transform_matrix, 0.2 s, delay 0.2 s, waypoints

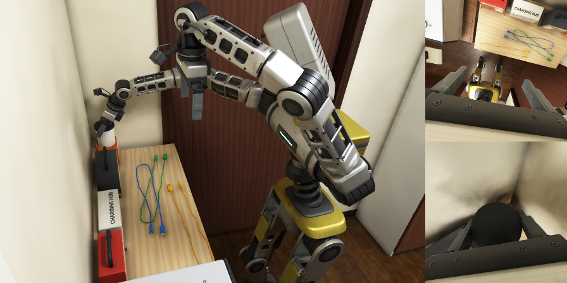R 637 -515 1017, 46 -18 -87, -36 -93 0, 80. L 403 -14 1369, 0 0 -100, 0 -100 0, 110. Base. Camera 598 716 1777, -27 -78 -57, -95 30 5
right matrix: 0.809 -0.361 0.464 0.637 -0.315 -0.932 -0.177 -0.515 0.496 -0.003 -0.868 1.017; gripper: 0.080
left matrix: 1.000 0.000 0.001 0.403 0.000 -1.000 0.001 -0.014 0.001 -0.001 -1.000 1.369; gripper: 0.110
base: 0.000 0.000 0.000

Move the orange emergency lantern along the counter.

right matrix: 0.809 -0.364 0.462 0.641 -0.316 -0.931 -0.180 -0.513 0.495 -0.001 -0.869 1.007; gripper: 0.070
left matrix: 1.000 0.000 0.001 0.403 0.000 -1.000 0.000 -0.014 0.001 0.000 -1.000 1.369
